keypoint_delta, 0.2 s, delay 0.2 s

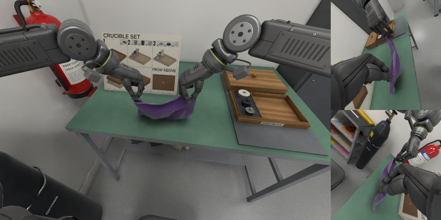R 73 272 310, 4 100 0, -100 4 7, 0, tips 13 32 105, 20 39 104, 5 42 107, -9 36 48, -19 34 44. L -100 277 331, -4 100 -1, -90 -4 -43, 0, tips 13 -37 105, 19 -43 105, 6 -46 107, -8 -36 48, -19 -35 44. Base. Camera 475, 0 72 70, 100 0 0

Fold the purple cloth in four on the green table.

R557453447515498484518501494t501512496i499497499m500493497r500500500l501500500 L550448453483496490482500491t501487496i500502499m499508496r500501500l500500500 B500500500
